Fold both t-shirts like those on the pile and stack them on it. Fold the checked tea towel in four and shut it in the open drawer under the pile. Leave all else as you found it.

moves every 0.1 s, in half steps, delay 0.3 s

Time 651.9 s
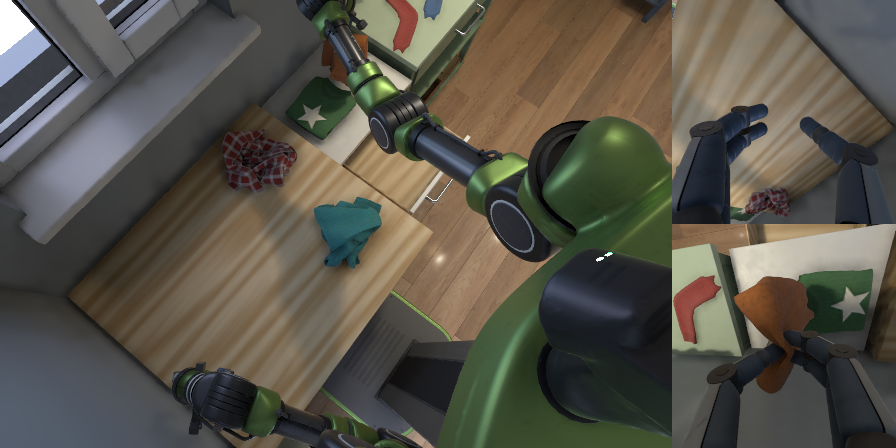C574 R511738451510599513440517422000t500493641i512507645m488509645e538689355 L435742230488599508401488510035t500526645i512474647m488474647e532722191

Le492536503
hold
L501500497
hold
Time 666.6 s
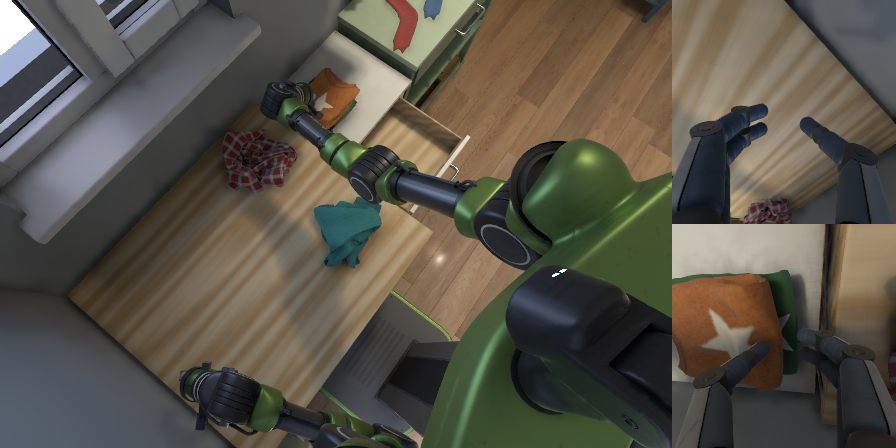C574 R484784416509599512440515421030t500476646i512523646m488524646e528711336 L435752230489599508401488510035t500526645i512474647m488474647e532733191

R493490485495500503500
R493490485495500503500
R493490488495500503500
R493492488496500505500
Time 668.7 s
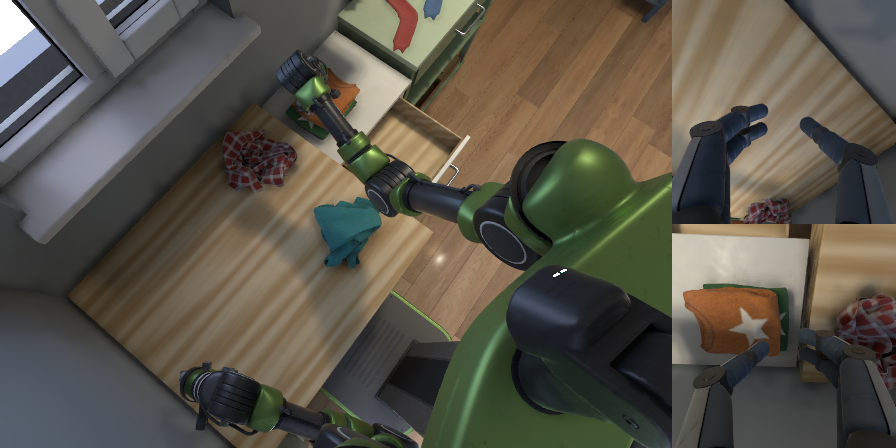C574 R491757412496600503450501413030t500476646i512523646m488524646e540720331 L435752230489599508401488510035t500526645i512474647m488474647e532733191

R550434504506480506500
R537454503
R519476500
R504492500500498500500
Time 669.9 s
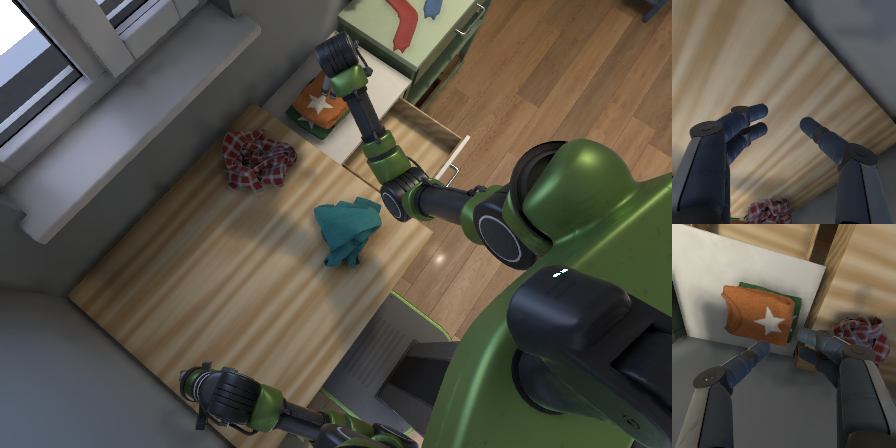C574 R505739414489599507467503406030t500476646i512523646m488524646e548724329 L435752230489599508401488510035t500526645i512474647m488474647e532733191

R506494435502468496500 L546482592502510496500
R506494435501468497500 L547482593502510496500
R506496435501468497500 L547482593503510498500
R505496436501468497500 L547482593503510498500
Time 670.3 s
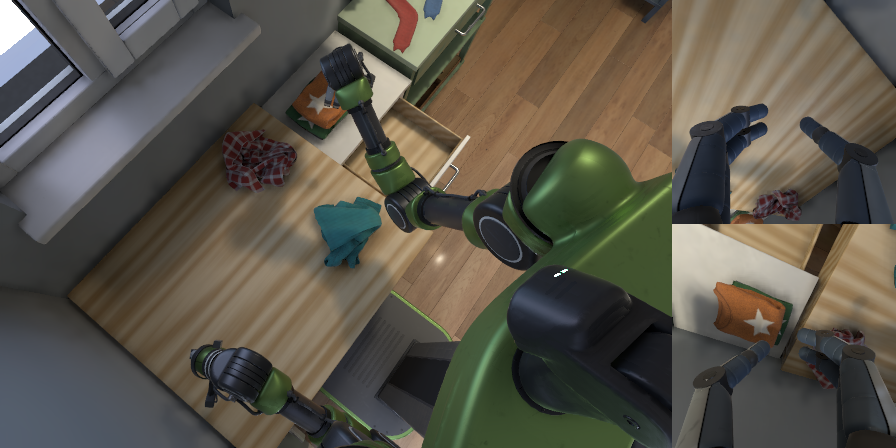C574 R506738405489599507481505402030t500476646i512523646m488524646e551727324 L442749243489599509402488515035t500526645i512474647m488474647e527734188

R505496436502468496500 L547480593502510496500
R506496435502468496500 L547480593502510496500
R506496435502468496500 L547480593502510496500
R506496435501468497500 L547482593503508498500
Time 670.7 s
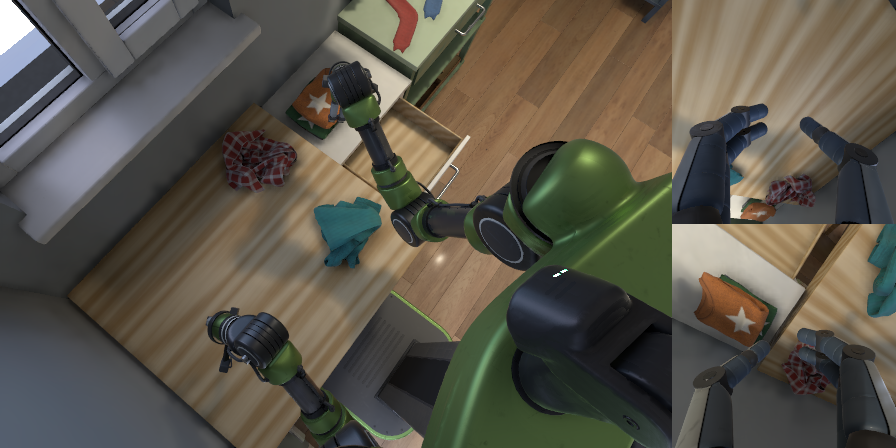C574 R506738394490599506501506400030t500476646i512523646m488524646e555731316 L450746259491599510403489520035t500526645i512474647m488474647e517736189

R507494436501468497500 L547482593503508498500
R507494436501468497500 L547482593501510497500
R506496435502470496500 L546480592501510497500
R505496436502470496500 L546480592502510496500
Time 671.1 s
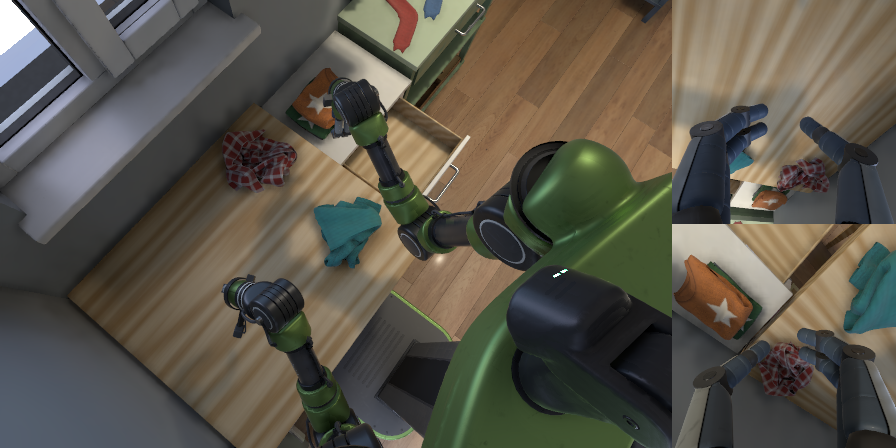C574 R507737383491599506521508402030t500476646i512523646m488524646e559734309 L458743276493599512404490525035t500526645i512474647m488474647e509737198

R504496446501474497500 L538484575503508498500
R503496467 L523490544
hold
L503498501
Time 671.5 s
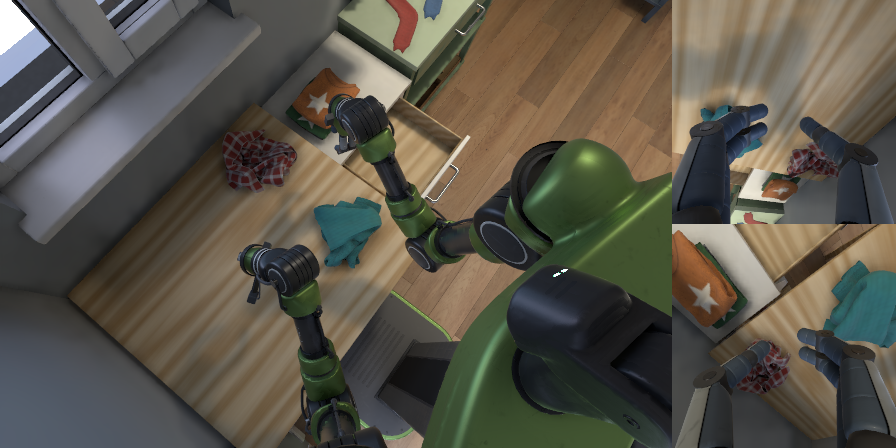C574 R508737372492600506539508408030t500476646i512523646m488524646e563736302 L466740293495599513405492531035t500526645i512474647m488474647e504737211

hold
hold
hold
hold
L500500496
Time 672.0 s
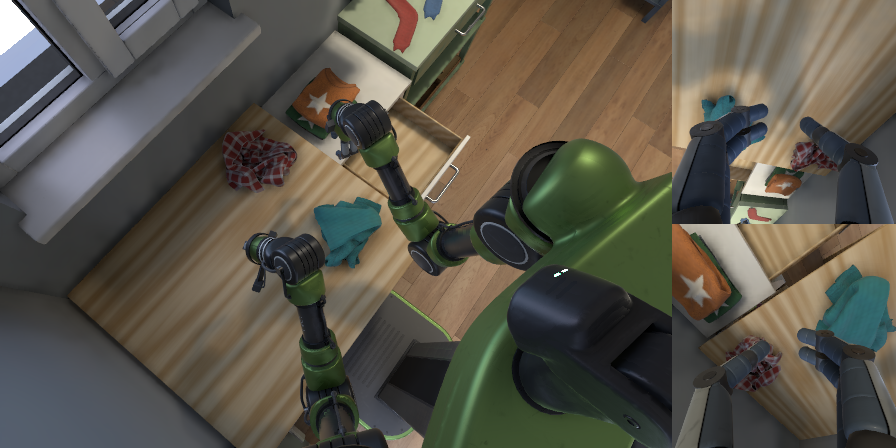C574 R508736369492600505543508410030t500476646i512523646m488524646e565736300 L468739297496599513406492532035t500526645i512474647m488474647e503736216

hold
hold
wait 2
L522504510501502497500
L543508523502502496500
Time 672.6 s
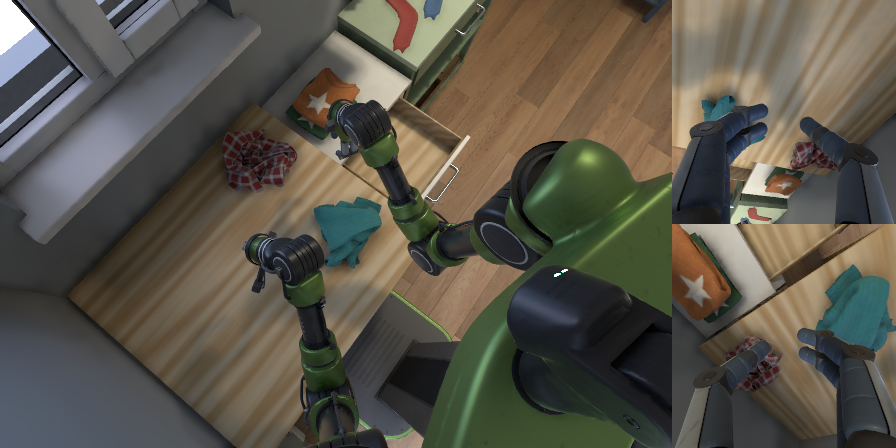C574 R508736369492600505543508410030t500476646i512523646m488524646e565736300 L468739296496599513406492532035t500526645i512474647m488474647e503736215

L561512533503504493500
L564512535503504493500
L564512535503504493500
L564512535503504493500
L564514535503504493500
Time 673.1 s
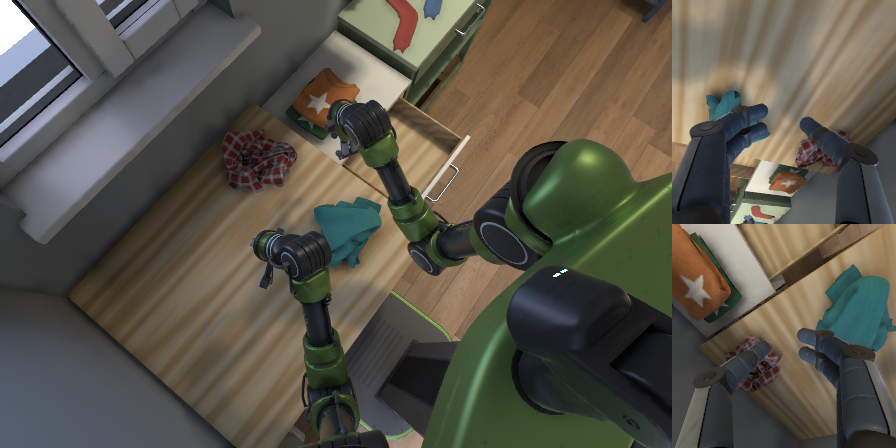C574 R508736369492600505543508410030t500476646i512523646m488524646e565736300 L474740300498599514406493533035t500526645i512474647m488474647e504736216

L566514534505504492500
L564512535505502492500
L564512535505502492500
L563512533503504493500
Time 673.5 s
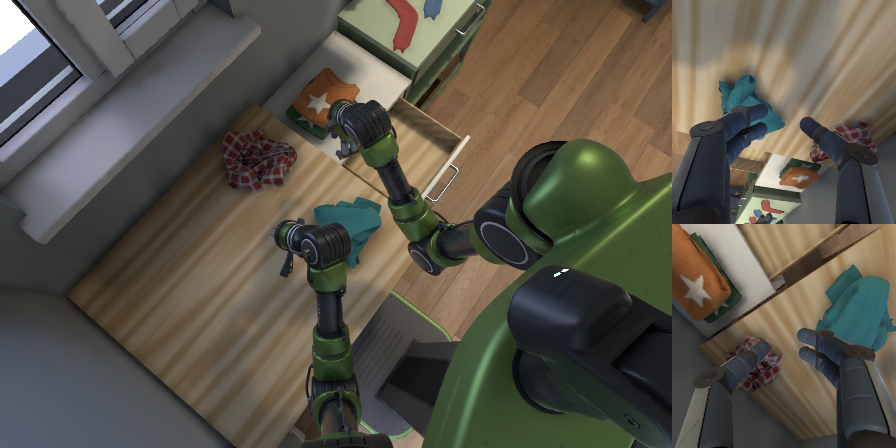C574 R508736369492600505543508410030t500476646i512523646m488524646e565736300 L485743306502599516407496535035t500526645i512474647m488474647e505736219

L561512530503504493500
L543508520
L522504510
L506500501
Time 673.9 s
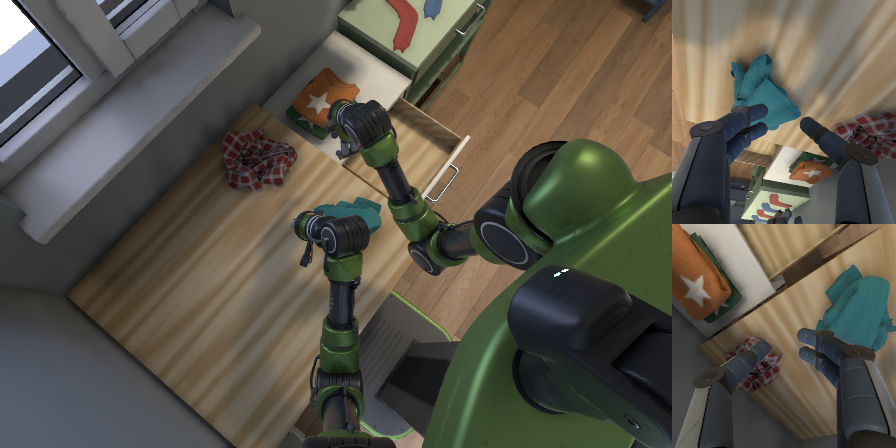C574 R508736369492600505543508410030t500476646i512523646m488524646e565736300 L497745313506598518407499537035t500526645i512474647m488474647e507735222

hold
hold
L495500492499494494500
L490500488497488488500
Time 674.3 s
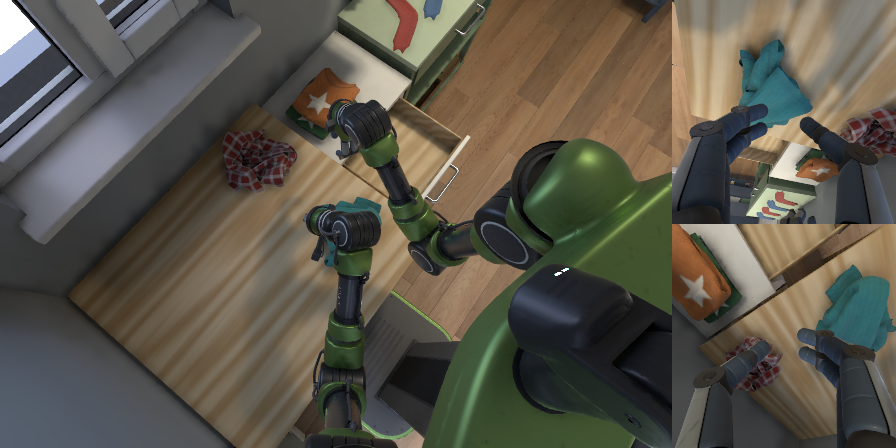C574 R508736369492600505543508410030t500476646i512523646m488524646e565736300 L502747316508598518407501538035t500526645i512474647m488474647e508735224

L485502483496482482500
L484506482494478480500
L484510482493476478500
L485514483491474478500
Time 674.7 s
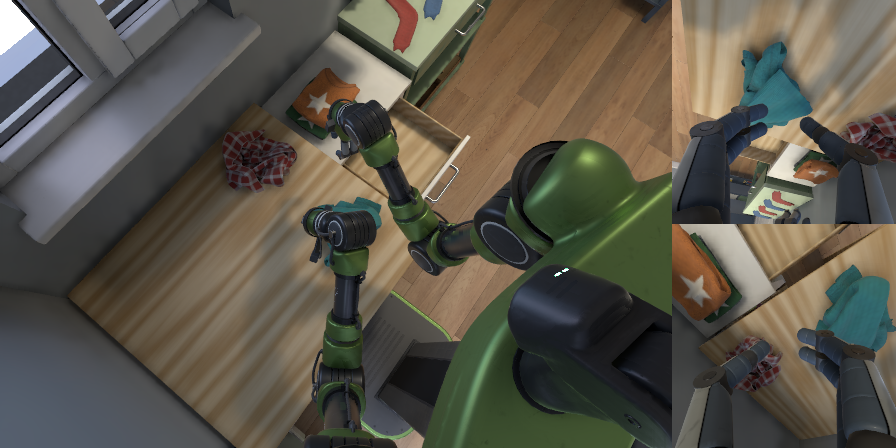C574 R508736369492600505543508410030t500476646i512523646m488524646e565736300 L501747315512598518406505534035t500526645i512474647m488474647e508735224

L486518485491472475500
L489522486490472473500
L491526489490470473500
L492530491490470473500
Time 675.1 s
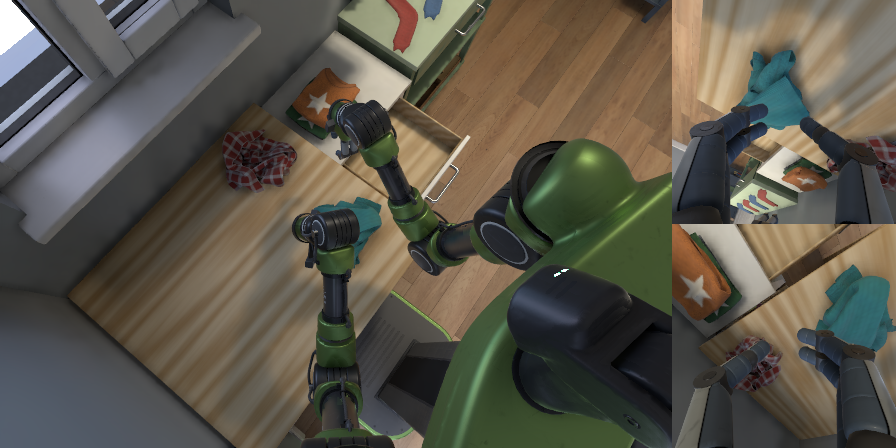C574 R508736369492600505543508410030t500476646i512523646m488524646e565736300 L498749312523596516404519519035t500526645i512474647m488474647e506735224

L493534493490470473500
L493538493492470472500
L496540493492470472500
L497540495492470472500
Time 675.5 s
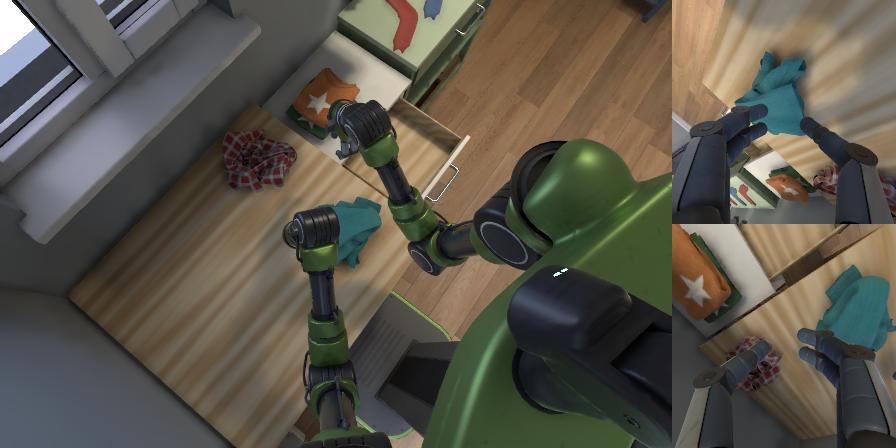C574 R508736369492600505543508410030t500476646i512523646m488524646e565736300 L497754310535592515407536500035t500526645i512474647m488474647e504734225

L498540497491472475500
L501540497492474476500
L507542500494482483500
L517544504
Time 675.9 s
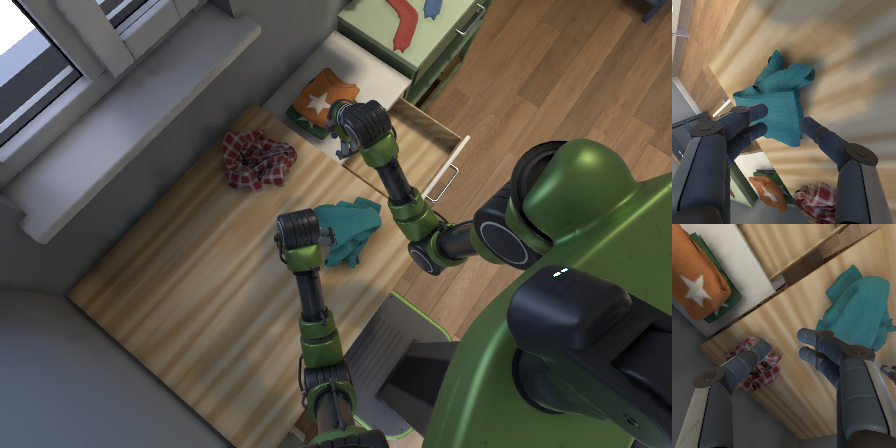C574 R508736369492600505543508410030t500476646i512523646m488524646e565736300 L496761310548586518416551481035t500526645i512474647m488474647e502735224

L526546507
L531544509
L526530507
L514514503
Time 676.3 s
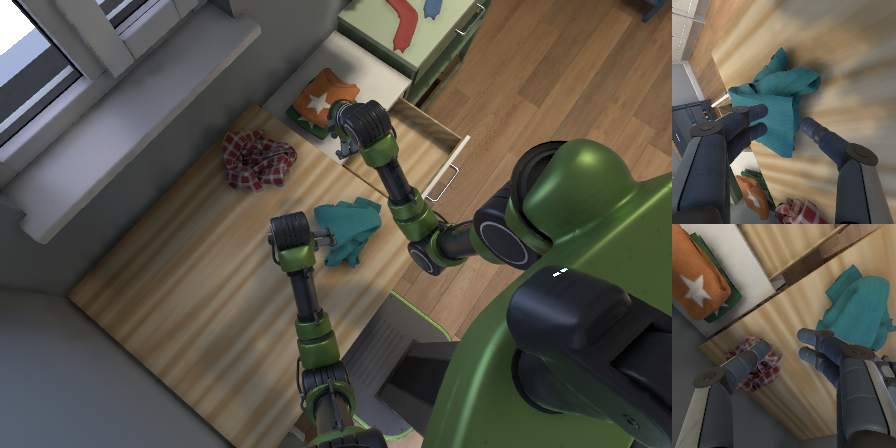C574 R508736369492600505543508410030t500476646i512523646m488524646e565736300 L498768310554582520423558471035t500526645i512474647m488474647e501735223

hold
hold
hold
L498498504
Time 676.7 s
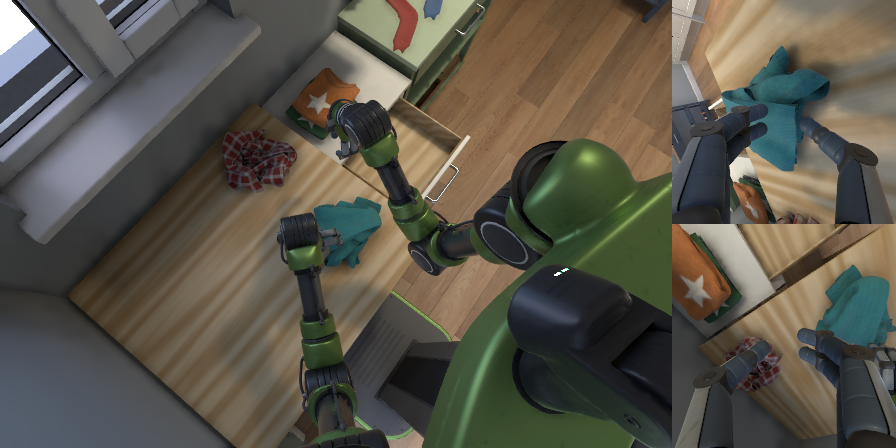C574 R508736369492600505543508410030t500476646i512523646m488524646e565736300 L502773312554582520423558471035t500526645i512474647m488474647e502735222

L495498510500498500500
L492500514
L493502516
L495504515
L497502514
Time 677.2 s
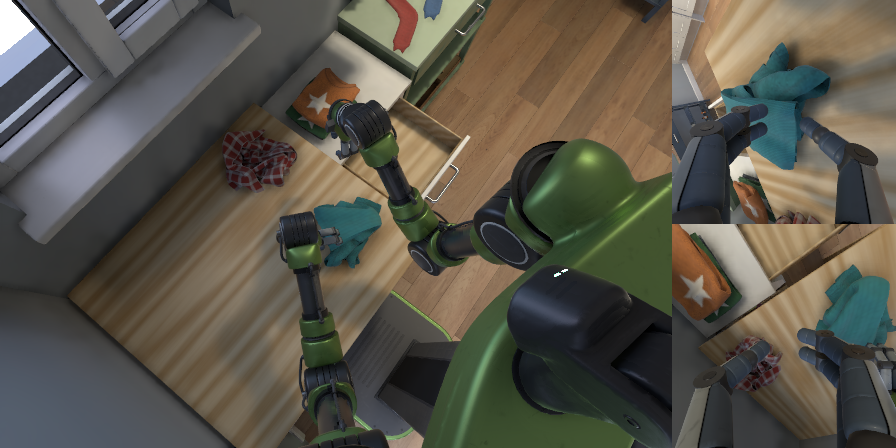C574 R508736369492600505543508410030t500476646i512523646m488524646e565736300 L501773313554582521424558471035t500526645i512474647m488474647e502735223

L502504511
L505506508
L509510506
L509512506
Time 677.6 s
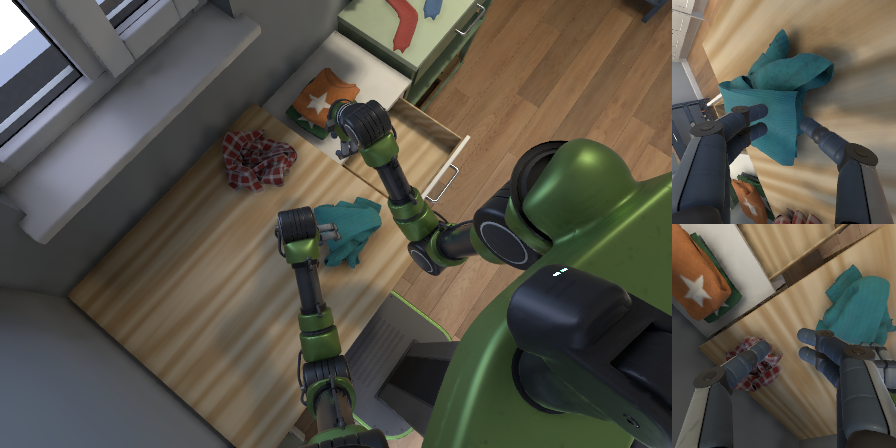C574 R508736369492600505543508410030t500476646i512523646m488524646e565736300 L500774316554582521424558471035t500526645i512474647m488474647e501734226

L511516503
L511516503
L512516500
L511514498
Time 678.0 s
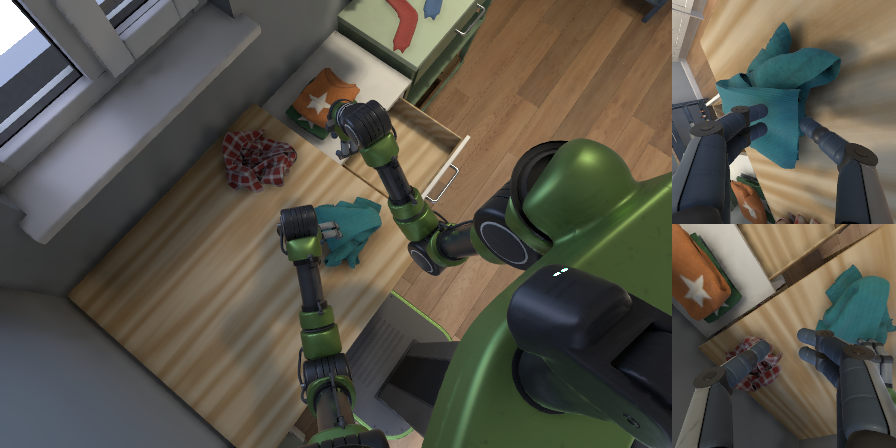C574 R508736369492600505543508410030t500476646i512523646m488524646e565736300 L501776317554582521424557471035t500526645i512474647m488474647e502734227

L508510497
L505504497
hold
hold
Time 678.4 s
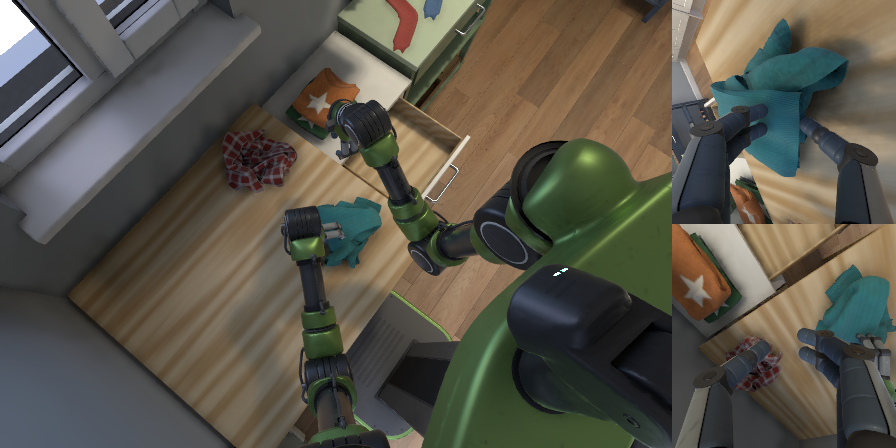C574 R508736369492600505543508410030t500476646i512523646m488524646e565736300 L504779318554582521424557471035t500526645i512474647m488474647e502734227

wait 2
L502498499t500496500i500505500m500505500
Lt500491500i500509500m500509500
L504496500t500495499i500504499m500504499
Lt500485495i500512496m500512496
Lt500477489i500519493m500519493
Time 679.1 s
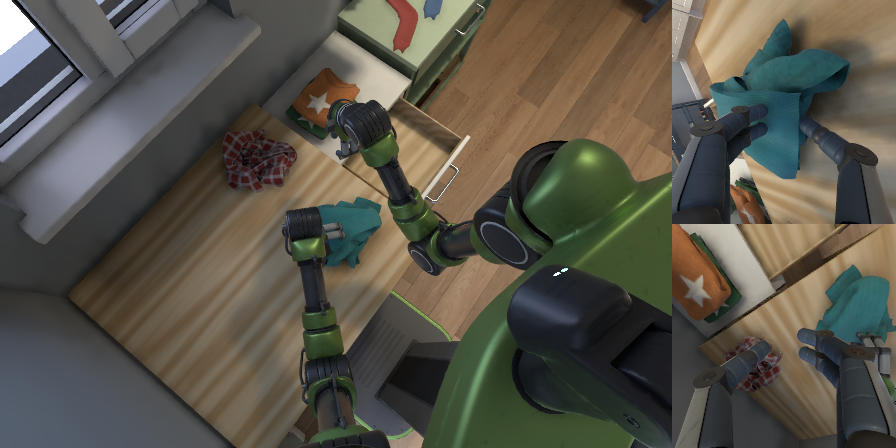C574 R508736369492600505543508410030t500476646i512523646m488524646e565736300 L504779318554582521424558471034t500526645i512475647m488475647e502734227

Lt500476489i500520493m500519493
Lm500514495
Lt500487495i500513495m500512496
Li500513495
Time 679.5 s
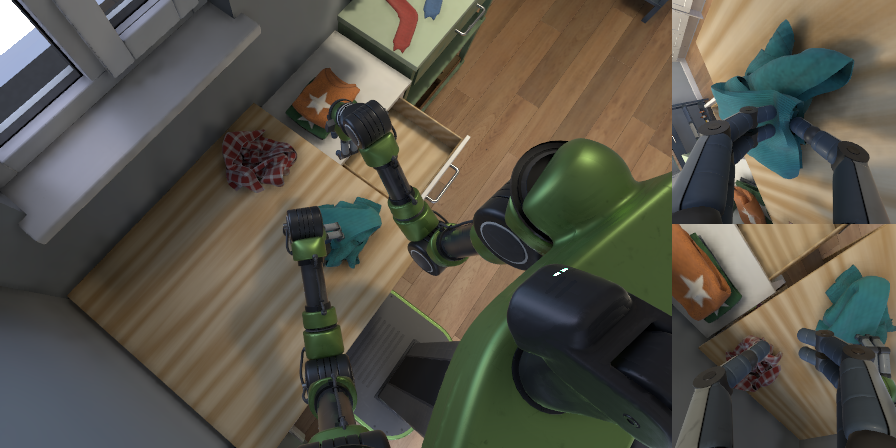C574 R508736369492600505543508410030t500476646i512523646m488524646e565736300 L504779318554582521424557471007t500511641i512487644m488487644e502734227

Li500514494m500513495
Lt500487493i500515494m500514494
Lt500486493
hold
Lm500514494
Li500515493
R501490497e500492500 L501490497e499492503
R501478497e500478500 L501478497t500485493i500516493e499478503
R501460497e500462500 L501462497e499462503
R501446497e497452502 L501448497m500515493e499452503
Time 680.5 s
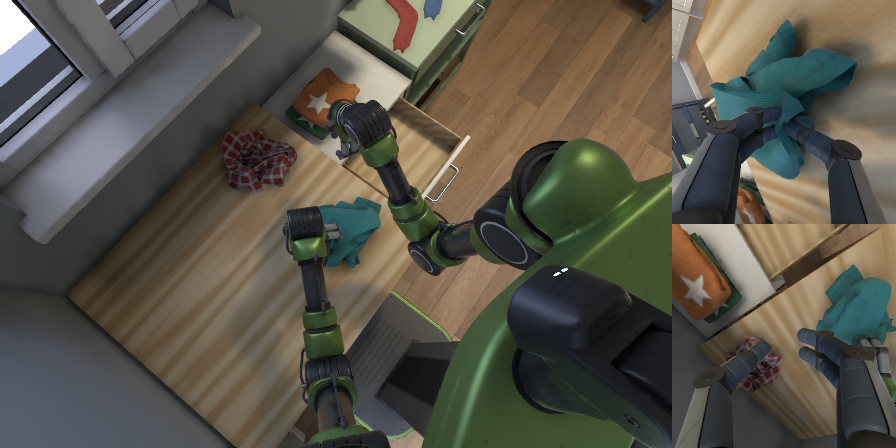C574 R508736369492600505543508410030t500476646i512523646m488524646e565736300 L504779318554582521424558471000t500506641i512490645m488490644e502734227

R501434497e493446507 L501436497t500485492e499448503
R501438497e494446506 L501436497i500517493e499448503
R501444497e498448504 L499442498e499448503
R501450497e500450500 L499448498e499448503
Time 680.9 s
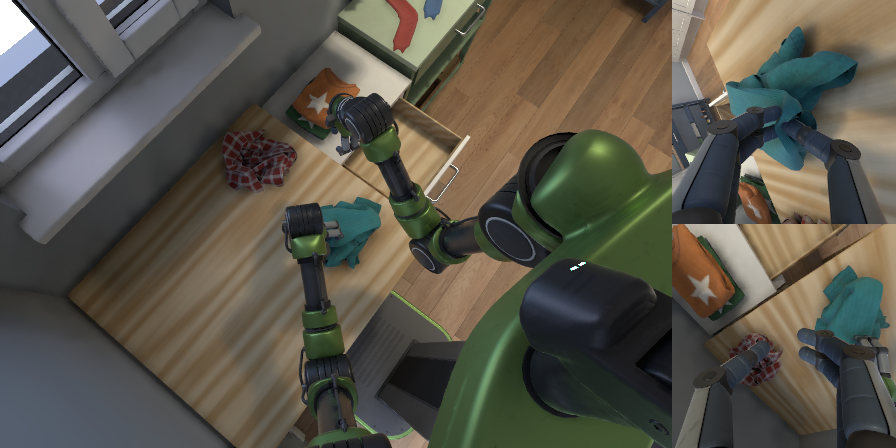C574 R508729369492600505543508410030t500476646i512523646m488524646e565731300 L504772318554582521424558471000t500506641i512490645m488490644e502729227

R501450497e500450500 L500450500t500484492m500516493e499448503
R501446497e498448501 L502448499e499448503
R501446497e498448501 L501446497i500517492e501448502
R501446497e500448500 L501448497e500448500
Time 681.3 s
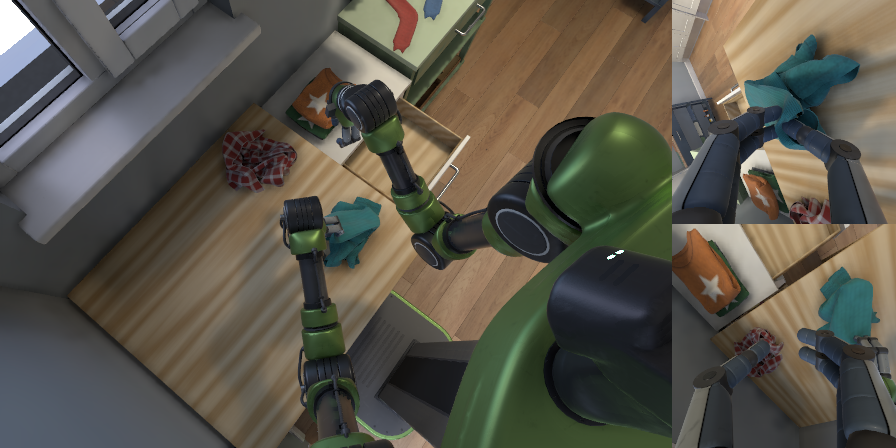C574 R508719369492600505543508410030t500476646i512523646m488524646e564722301 L504762318554582521424558471000t500506641i512490645m488490644e502720227

R501448497e500448500 L501448497e500448500
R501452497e502448499 L501452497e500448500
R501460497e506450494 L501460497e500448500
R501474497e506464494 L501474497e500462500
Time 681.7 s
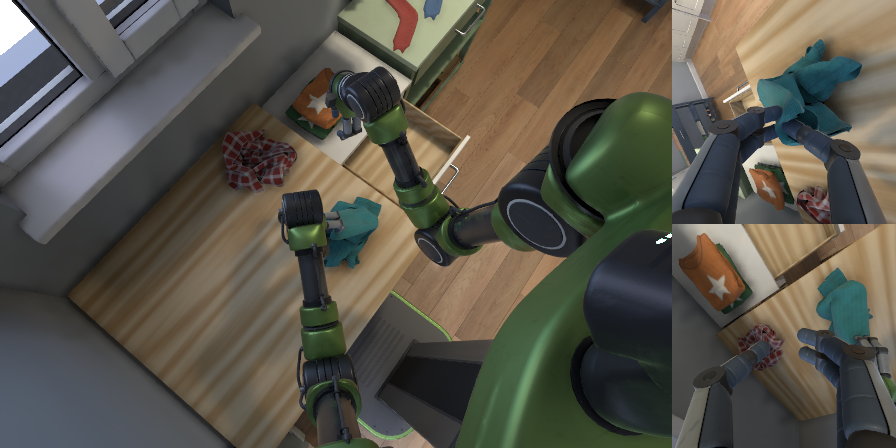C574 R508711369492600505543508410030t500476646i512523646m488524646e564713301 L504754318554582521424558471000t500506641i512490645m488491645e502711227

hold
hold
hold
hold
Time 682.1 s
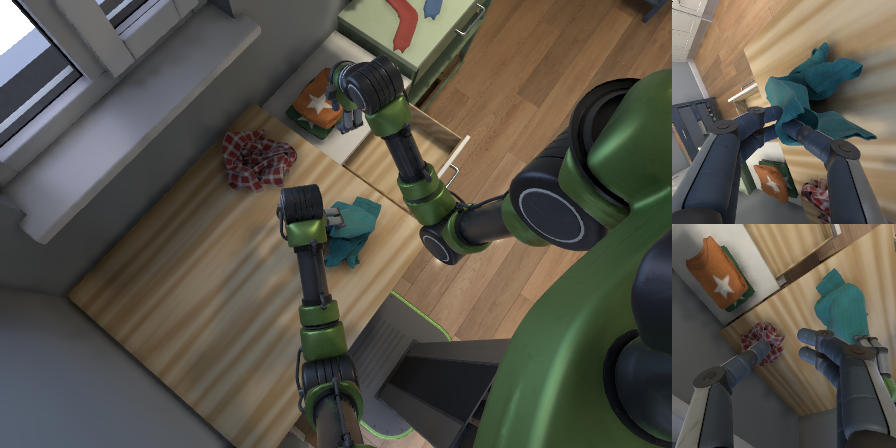C574 R508704369492600505543508410030t500476646i512523646m488524646e565704300 L504746318554582521424558471000t500506641i512490645m488491645e502702227

hold
hold
hold
hold
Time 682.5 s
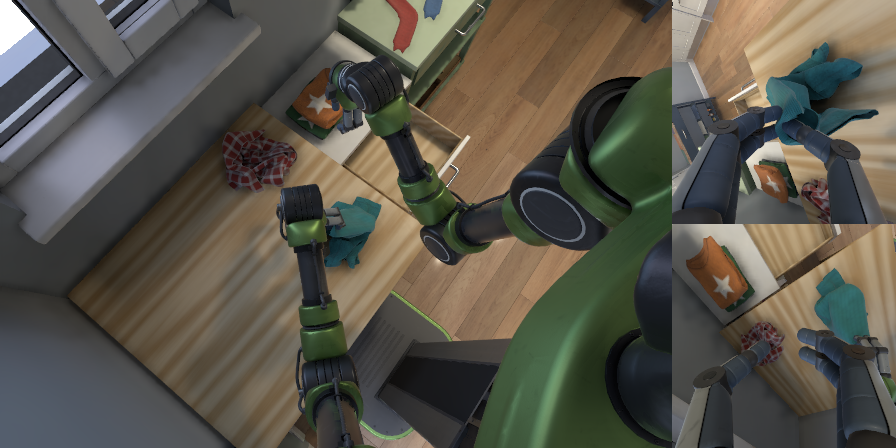C574 R508704369492600505543508410030t500476646i512523646m488524646e565704300 L504746318554582521424558471000t500506641i512490645m488491645e502701227

hold
hold
hold
hold
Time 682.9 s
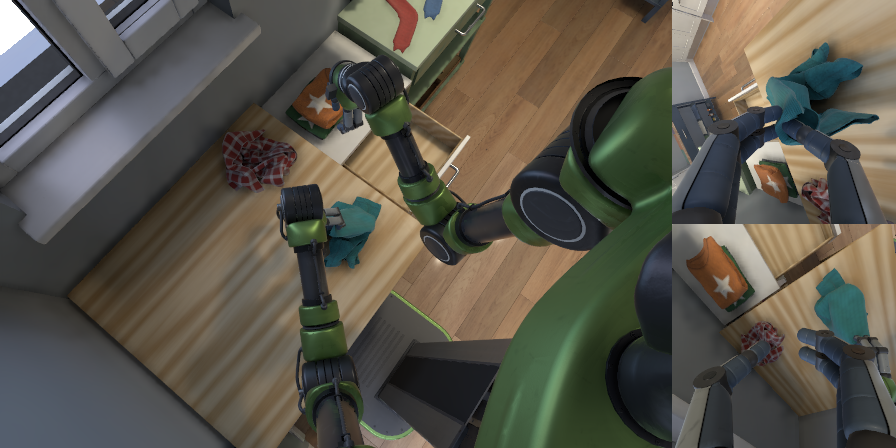C574 R508704369492600505543508410030t500476646i512523646m488524646e565704300 L504746318554582521424558471000t500506641i512490645m488491645e502701227

hold
hold
hold
hold
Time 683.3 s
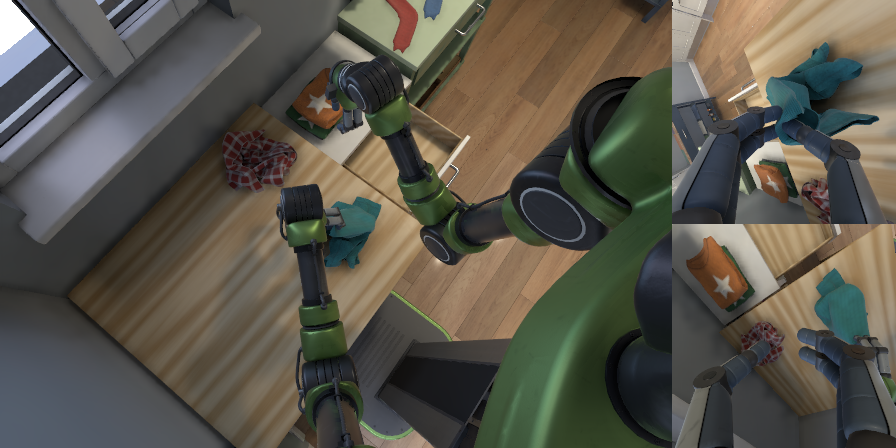C574 R508704369492600505543508410030t500476646i512523646m488524646e565704300 L504746318554582521424558471000t500506641i512490645m488491645e502701227

L501500497
L501508497
L502518499
L503526498
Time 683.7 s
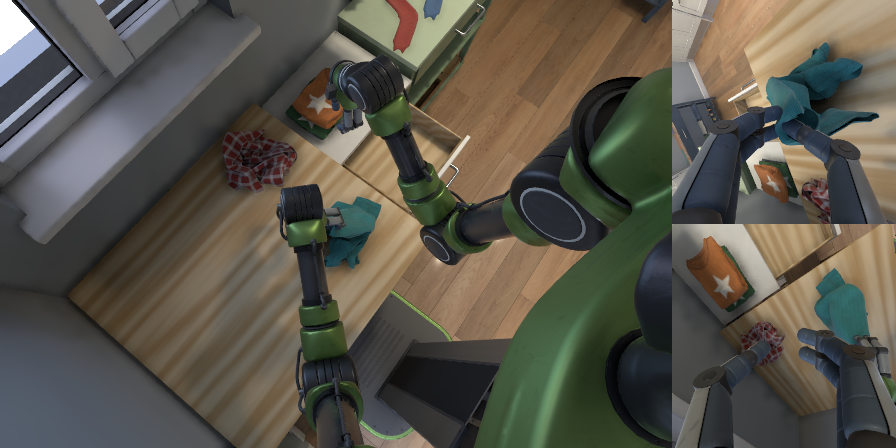C574 R508704369492600505543508410030t500476646i512523646m488524646e565704300 L504746318554582521424558471000t500506641i512490645m488491645e502701227

L503532498
L504534500
L504536500
L506538501
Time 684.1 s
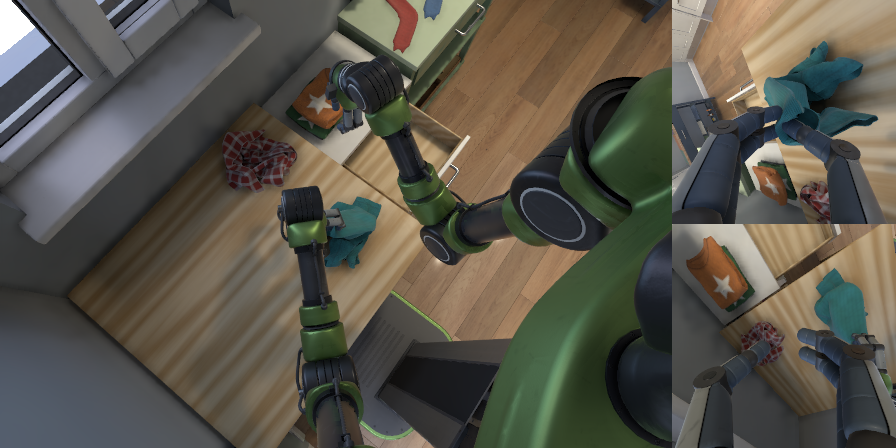C574 R508704369492600505543508410030t500476646i512523646m488524646e565704300 L505750318554582521424558471000t500506641i512490645m488491645e502701227

L507540500
L508540502
L508538502
L509536504
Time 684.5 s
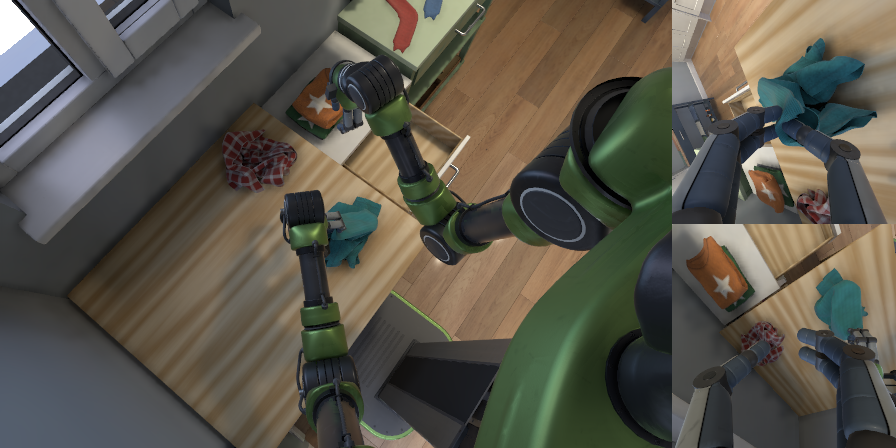C574 R508704369492600505543508410030t500476646i512523646m488524646e565704300 L505756319554582521424558471000t500506641i512490645m488491645e503701227

L509532504
L509528504
L508524502
L506516501
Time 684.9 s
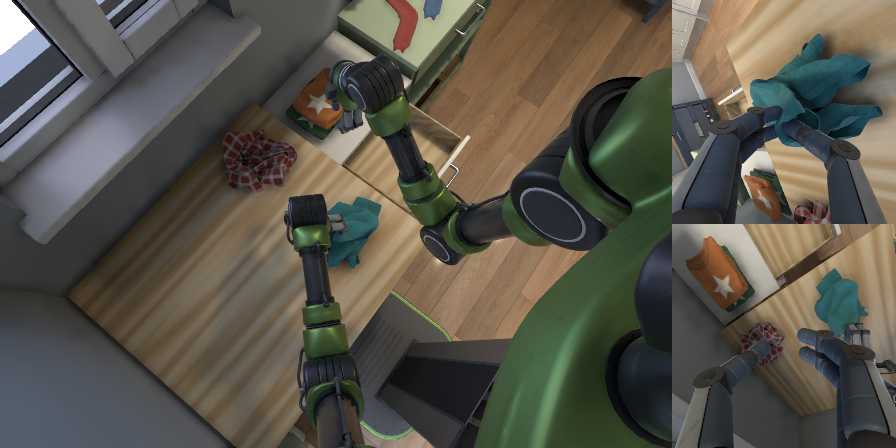C574 R508704369492600505543508410030t500476646i512523646m488524646e565704300 L507763319554582520424558471000t500506641i512490645m488491645e503701227

hold
hold
hold
hold
